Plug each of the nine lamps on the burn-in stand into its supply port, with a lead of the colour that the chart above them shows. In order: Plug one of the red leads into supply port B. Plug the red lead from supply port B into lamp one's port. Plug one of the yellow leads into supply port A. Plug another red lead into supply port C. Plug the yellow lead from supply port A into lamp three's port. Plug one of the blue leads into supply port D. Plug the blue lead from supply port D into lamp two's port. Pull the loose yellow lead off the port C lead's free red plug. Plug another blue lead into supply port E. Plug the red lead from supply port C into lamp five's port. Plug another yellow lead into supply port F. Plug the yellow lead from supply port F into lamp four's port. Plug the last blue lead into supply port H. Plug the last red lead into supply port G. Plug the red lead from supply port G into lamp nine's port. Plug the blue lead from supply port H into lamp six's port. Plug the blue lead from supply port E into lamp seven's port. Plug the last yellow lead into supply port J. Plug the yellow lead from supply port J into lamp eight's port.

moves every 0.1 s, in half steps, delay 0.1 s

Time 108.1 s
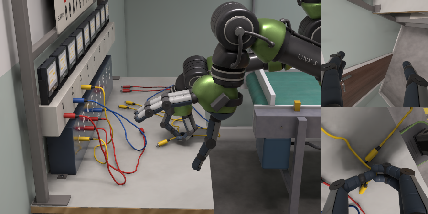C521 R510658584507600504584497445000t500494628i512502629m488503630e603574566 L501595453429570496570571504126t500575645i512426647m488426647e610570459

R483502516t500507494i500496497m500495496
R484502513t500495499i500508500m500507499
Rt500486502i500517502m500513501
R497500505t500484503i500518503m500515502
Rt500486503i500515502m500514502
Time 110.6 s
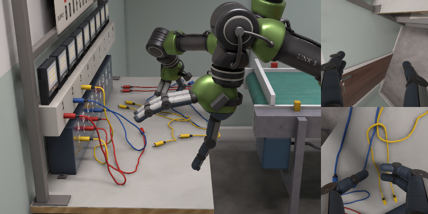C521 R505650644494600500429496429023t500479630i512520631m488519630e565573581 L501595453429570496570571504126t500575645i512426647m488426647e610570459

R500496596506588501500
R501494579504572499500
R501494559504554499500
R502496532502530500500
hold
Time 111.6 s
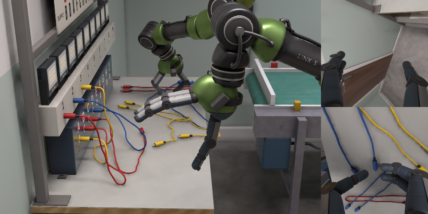C521 R504651664495600507402497481023t500479630i512520631m488519630e548562601 L501595453429570496570571504126t500575645i512426647m488426647e610570459

R500536498
R500530498
R502526498
R502520500
R502520498t500504500i500496500m500496500
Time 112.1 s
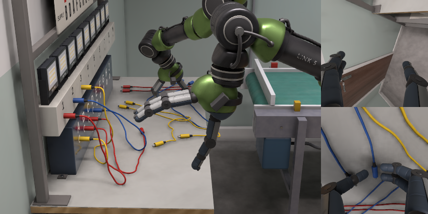C521 R504658664495600507402496481023t500479630i512520631m488519630e544559605 L501595453429570496570571504126t500575645i512426647m488426647e610570459

R502516498t500505500i500495500m500495500
R502512498t500505500i500495500
Rt500504500i500495499m500495500
R499510496t500504501i500495500m500501500
Rt500504501i500495500m500501500
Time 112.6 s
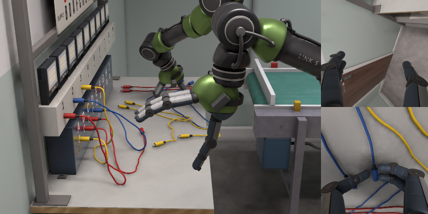C521 R504660664495600507402497481014t500483629i512514630m488514630e541556608 L501595453429570496570571504126t500575645i512426647m488426647e610570459

Ri500495500
Rt500504501i500495500
Rt500499501i500499500
Rt500505497i500496497m500495498
Rt500511493i500492494m500491495
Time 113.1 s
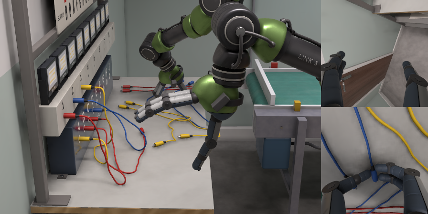C521 R504660664495600507402497481011t500484628i512509631m488515630e541556608 L501595453429570496570571504126t500575645i512426647m488426647e610570459

Rt500516490i500489493m500488493
Rt500513493m500491495
Rm500491496
hold
hold
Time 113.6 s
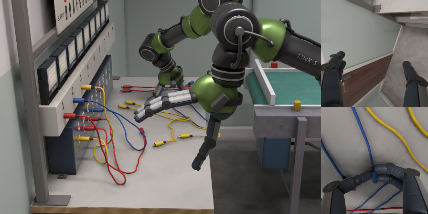C521 R504661664495600507402496481005t500488625i512508628m488511628e541556608 L501595453429570496570571504126t500575645i512426647m488426647e610570459

R502498498
R502492498
R499482496
R496470489502496500500
R480460471502478500500
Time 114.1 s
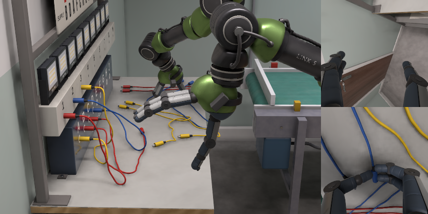C521 R504660664495600507402496481004t500488626i512508629m488512629e542557606 L500595454429570496570571504126t500575645i512426647m488426647e610570459

R460456449502458502500
R436456431502436502500
R422460419502422502500
R414462412502412502500t500512493i500488494m500490495
R412464409500410502500
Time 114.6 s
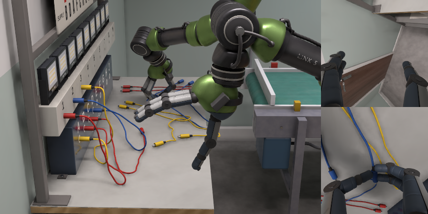C521 R492650651492599506417496444004t500489626i512508629m488512629e549565593 L501595453429570496570571504126t500575645i512426647m488426647e610570459

R412464411501410504500
R410464411501410504500
R412464411501412504500
R410466413501414504500
R409478428499428504500
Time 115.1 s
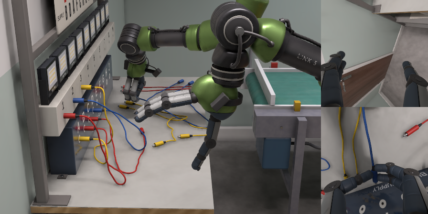C521 R474644633489599500465496407004t500489626i512508630m488512629e551569582 L501595453429570496570571504126t500575645i512426647m488426647e610570459

R411490448499444504500
R421504472498466502500
R439512487
R465510496
R486504499
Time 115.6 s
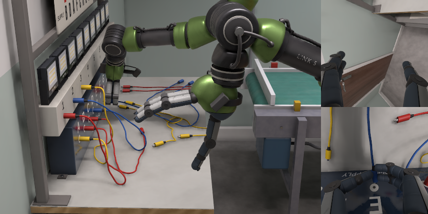C521 R456642622489599495503495400004t500489626i512508630m488512629e543565581 L500595453429570496570571504126t500575645i512426647m488426647e610570459

R498498500500500502500
hold
hold
hold
hold
R500502502500508500500
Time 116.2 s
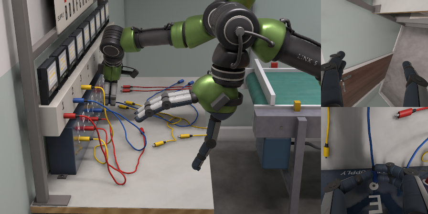C521 R454643622488599495503495400004t500489626i512508630m488512630e541564582 L501595453429570496570571504126t500575645i512426647m488426647e610570459

R499504504500514500500
R495502505
R493500503500508498500
R488498500
R484496499
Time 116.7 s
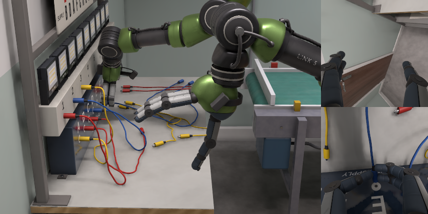C521 R453644623488599495497495400004t500489626i512508630m488512630e538563582 L501595453429570496570571504126t500575645i512426647m488426647e610570459

R484494499
R484494499
R482494499
R480494500
hold
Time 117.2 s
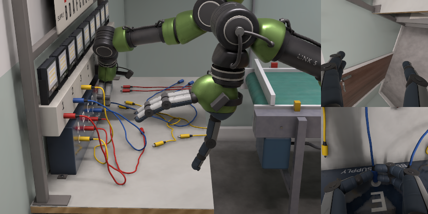C521 R450643623489599495496495400004t500489626i512508630m488512630e534560583 L501595453429570496570571504126t500575645i512426647m488426647e610570459

hold
R490496500
hold
hold
R500496500m500489494
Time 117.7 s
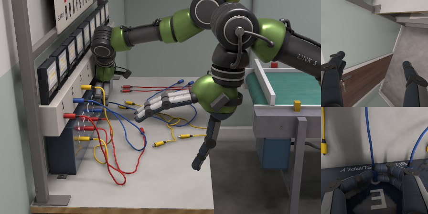C521 R449643623489599495496495400004t500489626i512508630m488512630e532559584 L501595453429570496570571504126t500575645i512426647m488426647e610570459

R504496499t500507496i500493495m500493496
R506496499t500498501i500503498m500501499
Rt500491503i500510500m500507501
Rt500490503i500511500m500508501
R504494499t500491503i500509501m500507501
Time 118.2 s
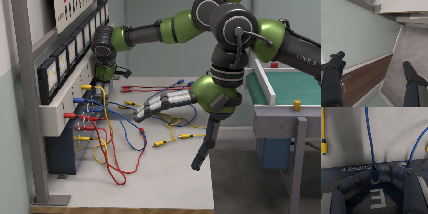C521 R449643623488599495496495400013t500484628i512514630m488515630e533560583 L500595453429570496570571504126t500575645i512426647m488426647e610570459

R512482500t500497501i500504500m500503500
R522470498500502500500i500501500m500501500
R540466495500516500500
R557470489500534500500
R572482482498558498500
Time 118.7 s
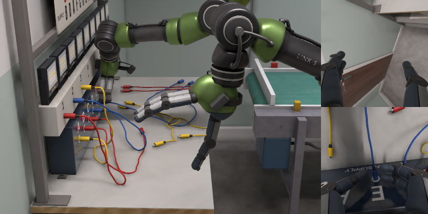C521 R452639623488599496493495400024t500479630i512520630m488520631e538563582 L501595453429570496570571504126t500575645i512426647m488426647e610570459

R580496473498576498500
R578512461498588498500
R572526450498594498500
R564536439495596497500
R559542434495594497500
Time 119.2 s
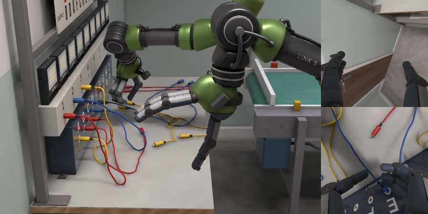C521 R468639617487599501443493418024t500479630i512520630m488520631e547568578 L501595453429570496570571504126t500575645i512426647m488426647e610570459

R554542433495590497500
R551540437496584499500
R541532449498568498500
R531526462498552498500
R518514478498530498500
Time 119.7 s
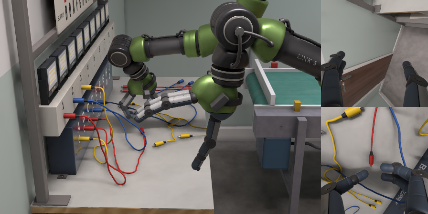C521 R480648603490599507404492474024t500479630i512520630m488520631e550569576 L501595453429570496570571504126t500575645i512426647m488426647e610570459

R510506490
R504500497
hold
hold
R500512500
R500524500498500502500
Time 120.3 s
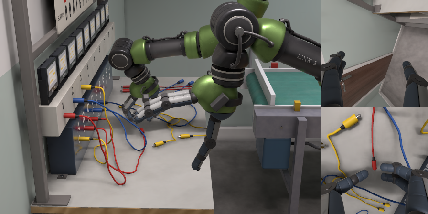C521 R481650601491599507402493483024t500479630i512520630m488520631e550569575 L501595453429570496570571504126t500575645i512426647m488426647e610570459

R502534500
R502536500
R502532500
R502528500
R502522500
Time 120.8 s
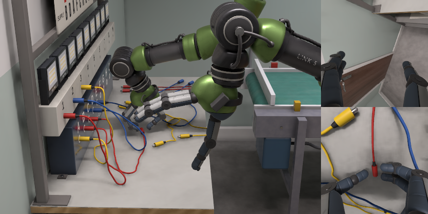C521 R481657601491599506402492483024t500479630i512520630m488520631e548568576 L501595453429570496570571504126t500575645i512426647m488426647e610570459

R502520498t500504500i500496500m500496500
R502518498t500505500i500495500m500495500
R502516498t500505500m500495500
Ri500495500m500495500
R498514498t500503501i500495500m500495500
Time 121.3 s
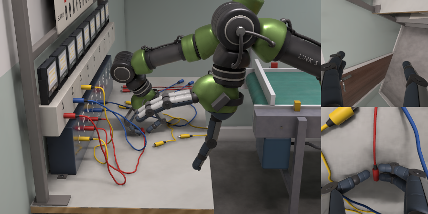C521 R482660601491599506402492483015t500483628i512515630m488515631e546567577 L501595453429570496570571504126t500575645i512426647m488426647e610570459

Rt500503502i500495500m500501500
Ri500495500
Ri500495500
Rt500498502i500499500m500499500
Rt500504499i500496498m500494498
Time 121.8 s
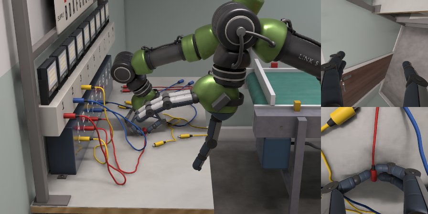C521 R482660601491599506402492483011t500484628i512510631m488515631e545567577 L501595453429570496570571504126t500575645i512426647m488426647e610570459

Rt500510495i500492495m500490495
Rt500515491i500489492m500488493
Rt500512493i500490494m500491495
Rt500512494i500490495
R498504498
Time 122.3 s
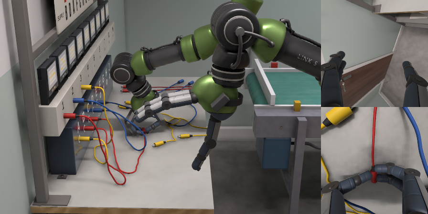C521 R482661601491599506402492483005t500487625i512508628m488510628e545567577 L501595453429570496570571504126t500575645i512426647m488426647e610570459

R498498498
R497492496
R499488486500500502500
R504480477500498502500
R509460472501488504500i500488494m500490495
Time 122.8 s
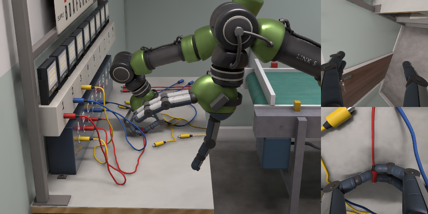C521 R481660600490599506402491483004t500488625i512509630m488510629e546568576 L500595453429570496570571504126t500575645i512426647m488426647e610570459

R510438476501474504500
R505414493502450502500
R497398517502428500500
R480394543504414497500
R464396560504408497500
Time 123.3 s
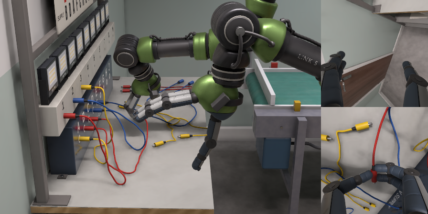C521 R481644598487599503412490453004t500488626i512508630m488510629e556571573 L501595453429570496570571504126t500575645i512426647m488426647e610570459

R452402570503406495500
R447404573503406495500
R445404574506406497500
R443406574506408499500
R437416567504416499500
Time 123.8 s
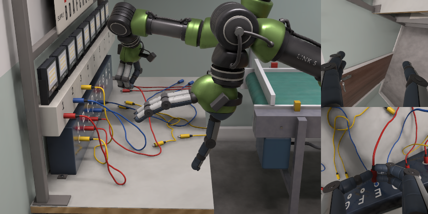C521 R471625611490599496457492410004t500488626i512508630m488510629e553570575 L500595453429570496570571504126t500575645i512426647m488426647e610570459

R432430558504428499500
R432454539502454500500
R439476520502476502500
R461490507
hold
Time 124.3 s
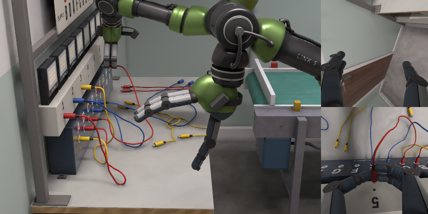C521 R456612623493600494503494400004t500488626i512508630m488510629e543565581 L500595453429570496570571504126t500575645i512426647m488426647e610570459

hold
hold
hold
R492502500500506498500
R484504499499508494500
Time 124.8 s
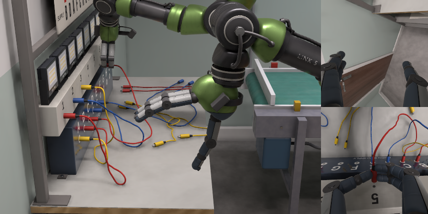C521 R454611623492600494504495400004t500488626i512508630m488510629e541565581 L501595453429570496570571504126t500575645i512426647m488426647e610570459

R480502500501508494500
R482500499
R484496499
R484496499
R482494501t500511494i500489493m500491495
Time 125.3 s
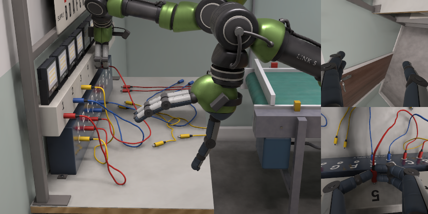C521 R450612623495600495499495400004t500488626i512508630m488510629e536561582 L501595453429570496570571504126t500575645i512426647m488426647e610570459

R480496502t500512493i500488492m500490494
hold
R486496501
hold
hold
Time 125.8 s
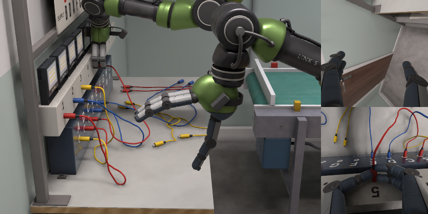C521 R449612623495600495499495400004t500488626i512508630m488510629e533560583 L501595453429570496570571504126t500575645i512426647m488426647e610570459

hold
R498496500t500510495i500490494m500491495
R504496499t500503499i500498497m500498498
Rt500495503i500508500m500507501
R504498499t500492503i500511500m500509501
Rt500491503i500511500m500509501
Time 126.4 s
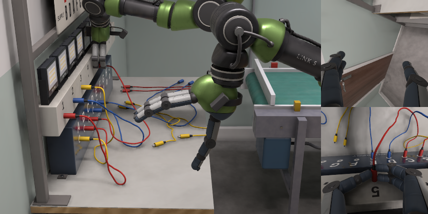C521 R449612623495600495499495400007t500487627i512511630m488512630e534560583 L500595453429570496570571504126t500575645i512426647m488426647e610570459

R506494499i500506501m500505501
R512482498t500498500i500502500m500502500
R520472496
R535474483t500501500
R549484466
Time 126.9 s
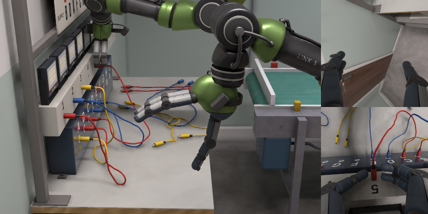C521 R451609623495600495499495400024t500479629i512520630m488520631e535561582 L501595453429570496570571504126t500575645i512426647m488426647e610570459

R563502443
R569518432
R561524436
R547520448
R529512470
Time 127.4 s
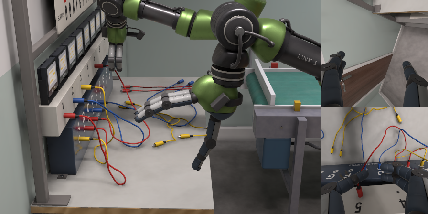C521 R463611611495600495499495400023t500480629i512520630m488520631e548568576 L501595453429570496570571504126t500575645i512426647m488426647e610570459

hold
hold
hold
hold
hold
hold
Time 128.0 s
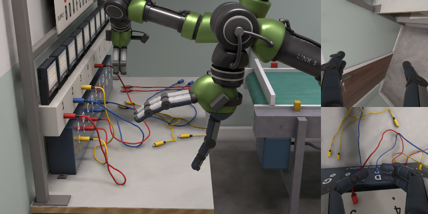C521 R466612608495600495499495400023t500480629i512520630m488520631e552570575 L501595453429570496570571504126t500575645i512426647m488426647e610570459

hold
R502498500
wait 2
B500498500
B500490500
B501479499
B502468499
B502458499
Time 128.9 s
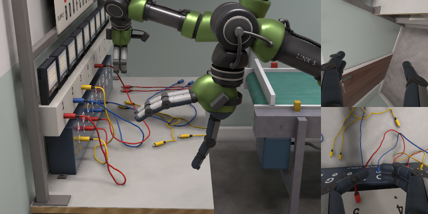C521 R466611610495600495499495400023t500480629i512520630m488520631e552570579 L501595455429570497570571504126t500575645i512426647m488426647e610570463

B502450499
B502444498
B503440498
B503438498
B503439499
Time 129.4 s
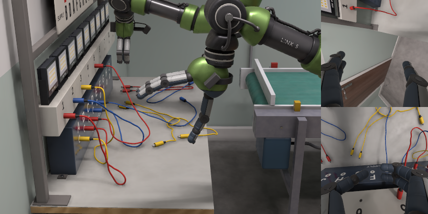C521 R467612641495600495499495400023t500480629i512520630m488520631e552570607 L500595486429570497570571503126t500575645i512426647m488426647e610570491

B502441499
B502446498
B502452498
R503496495 B502460499
B501470500
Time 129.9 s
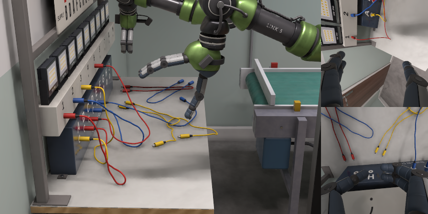C521 R467612671495600495498495400023t500480629i512520630m488520631e553570638 L500595515429570497570571503126t500575645i512426647m488426647e610570521

B501481500
B501492499
hold
hold
hold
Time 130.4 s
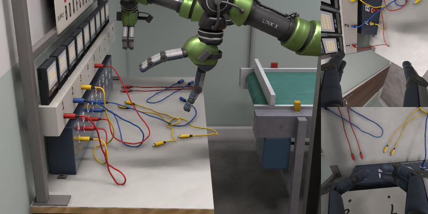C521 R468612683495600495498495400023t500480629i512520630m488520631e553570647 L500595527429570497570571502126t500575645i512426647m488426647e610570531

hold
hold
R500516492500506500500
R497534474500512500500
R495562450500522502500
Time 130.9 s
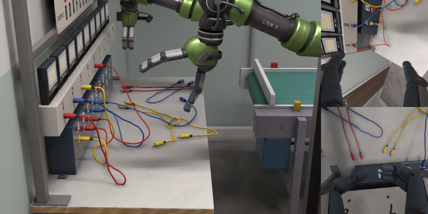C521 R468612682495600495497495400023t500480629i512520630m488520631e553570647 L500595527429570497570571502126t500575645i512426647m488426647e610570530

R492584434502530502500
R491604422502538502500
R489614419502540502500
R491614418501540504500
R490606425501538504500
